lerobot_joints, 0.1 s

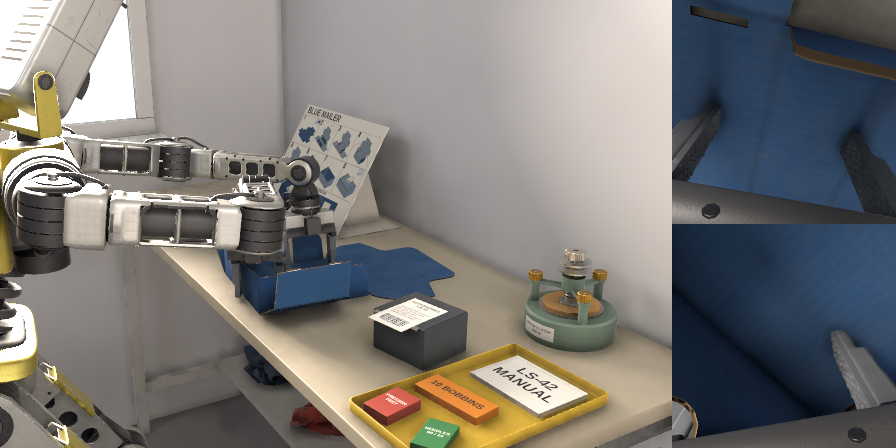R joints 82 13 -92 89 -97 85 14, 423 7 15, -1 2 -100, 88 -47 -1, 70. L joints 77 16 -79 56 82 -84 -52, 568 91 16, 0 -14 -99, 100 0 0, 92. Torso joints 338. Base. Camera -1 -1355 612, 38 87 -31, 92 -40 0
{"right_j1.pos": 81.6, "right_j2.pos": 13.2, "right_j3.pos": -92.4, "right_j4.pos": 89.0, "right_j5.pos": -97.3, "right_j6.pos": 84.8, "right_j7.pos": 14.4, "right_grip.pos": 64, "left_j1.pos": 77.2, "left_j2.pos": 16.1, "left_j3.pos": -79.2, "left_j4.pos": 56.2, "left_j5.pos": 82.2, "left_j6.pos": -84.0, "left_j7.pos": -51.6, "left_grip.pos": 84, "t1.pos": 337.6, "forward.pos": 0.0, "left.pos": 0.0, "turn_left.pos": 0.0}

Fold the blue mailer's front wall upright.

{"right_j1.pos": 79.8, "right_j2.pos": 13.3, "right_j3.pos": -92.9, "right_j4.pos": 87.0, "right_j5.pos": -96.9, "right_j6.pos": 83.6, "right_j7.pos": 14.2, "right_grip.pos": 64, "left_j1.pos": 78.9, "left_j2.pos": 15.5, "left_j3.pos": -79.7, "left_j4.pos": 51.0, "left_j5.pos": 83.4, "left_j6.pos": -84.8, "left_j7.pos": -55.7, "left_grip.pos": 84, "t1.pos": 335.6, "forward.pos": 0.0, "left.pos": 0.0, "turn_left.pos": 0.0}
